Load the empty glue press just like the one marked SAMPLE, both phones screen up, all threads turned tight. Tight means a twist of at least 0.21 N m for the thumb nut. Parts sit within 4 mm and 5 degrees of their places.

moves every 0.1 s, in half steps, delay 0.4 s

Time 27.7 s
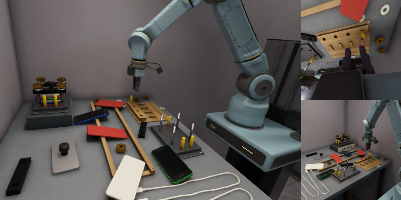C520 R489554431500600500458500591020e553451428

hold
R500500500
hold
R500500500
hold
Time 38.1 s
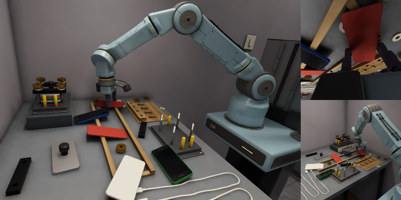C520 R463573421510599503515495599057e528480416

R562460442500530504500
R570470439500534504500
R574474437500534502500
R575474435500534502500
R575474433500536504500
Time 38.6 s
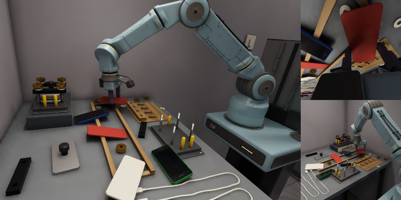C520 R469565416510600502524495597057e533472414

R575472435500536504500
R575474435500536504500
R574478437502536502500
R574484437502534502500
R577488433502536504500
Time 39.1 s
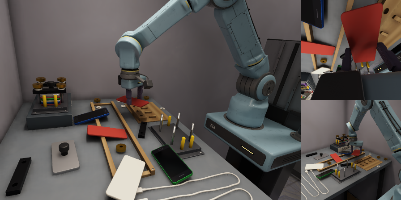C520 R489558399506600500555497584057e550457402

R577490433502536504500
R572492437502534502500
R554506452502526502500
R532518472500516502500
R514516488500508500500
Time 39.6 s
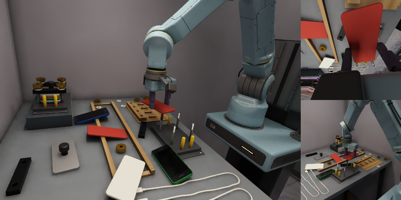C520 R510553381502600499580499560057e569448393

hold
hold
hold
hold
hold
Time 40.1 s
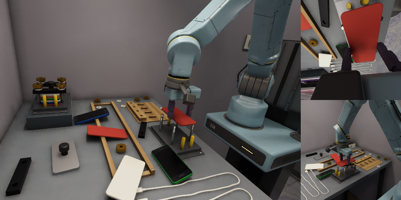C520 R523554370500600500591500542057e579447387

hold
R500504498
R500508498500498502500
R500516500
R502524500
R500536500
R500546500
R500550502
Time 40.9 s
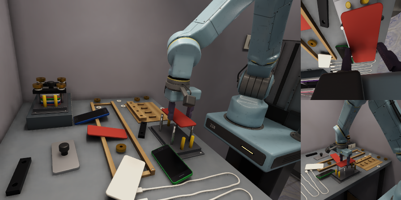C520 R523555370500600500590500543057e578447387

R500550500
R500540500
R500528500
R500514502
hold
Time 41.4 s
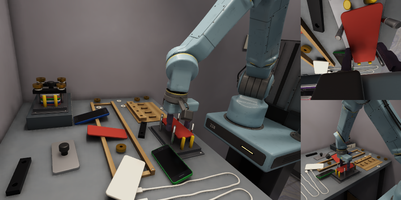C520 R523566370499600500590500543057e573452383

R500500500
hold
R500500500500500500510
R500500500500500500507
hold
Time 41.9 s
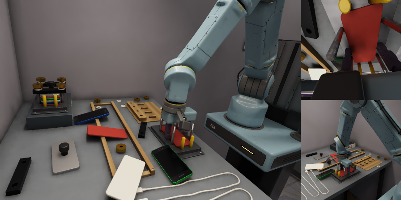C520 R523572370499600500590500543057e569455381

hold
hold
R498498498
R496492498
R496470498
R496444500
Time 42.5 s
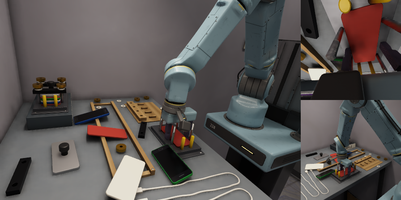C520 R523572370499600500590500543064e569455381

R486424504498492500500
R472420506498480498500
R446434514496462496500
R424458517494448496500
R408480521492440494500
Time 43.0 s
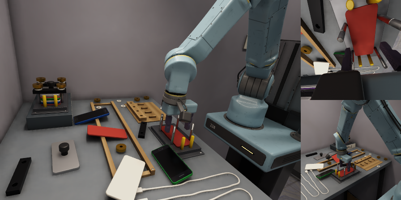C520 R522564370499600500590501544064e572452383

R408496521494436492500
R406504523494434492500
R406508525496434492503
R406510525496434492500
R406510523496434490503
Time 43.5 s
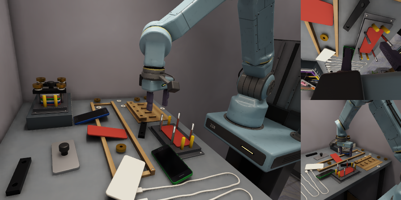C520 R503550374505600496563500578064e566450393

R408510523498436490500
R412510523500438492500
R422510521500446494500
R430510519502452494500
R438514516502456494500
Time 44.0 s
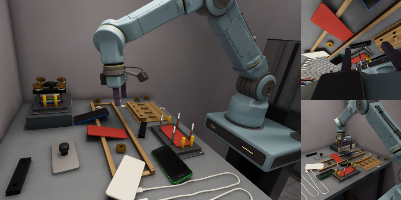C520 R477552381516599499505500600067e543466400

R458536510500470496500
R476558506500484500500
R490556502
R498538500500498500500
R500518500
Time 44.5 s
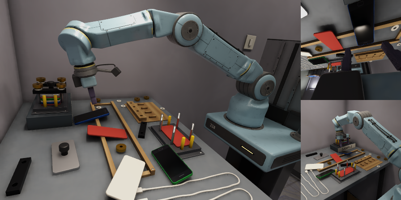C520 R458556386521597509459501591067e525490402

R500506498
hold
hold
hold
R504512502
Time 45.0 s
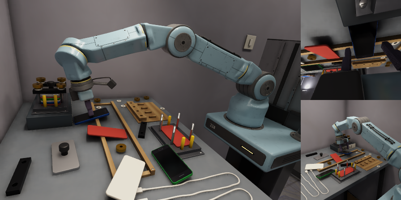C520 R455566387521597510454501589067e522499402

R508524502
R506528502
R504522502
R500512506
R498504510
hold
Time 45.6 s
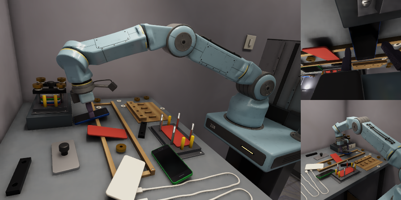C520 R456569387521597510454501589067e522498402

hold
R500500500500500500481
hold
hold
hold
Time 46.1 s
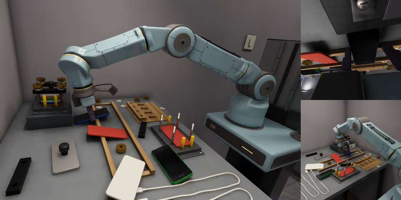C520 R457572388521597510454501589067e521499403

hold
hold
hold
hold
R500488500
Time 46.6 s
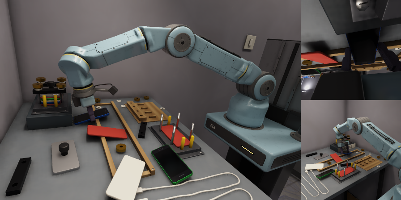C520 R456572388521597510454501589057e521499403

R504476498500498500500
R526464496500486502500
R552460494498470504500
R570462493496460506500
R580472491496454506500
R588476489496452506500
R594474487494448504500
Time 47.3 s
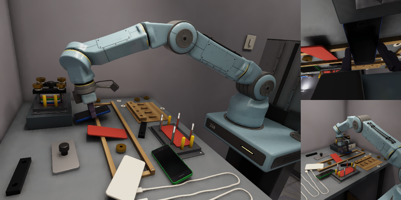C520 R459568388520597510450501587057e524493403

R598472487494444504500
R600474487494444504500
R600474487492444504500
R600476487492444502500
R598478487492446500500
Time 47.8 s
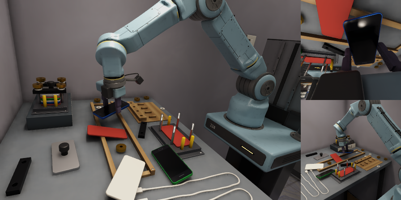C520 R481560385509599512418501558057e540466405

R600482485492444500500
R602484487492442500500
R602488487492442498500
R588498487492452498500
R560512490494468498500
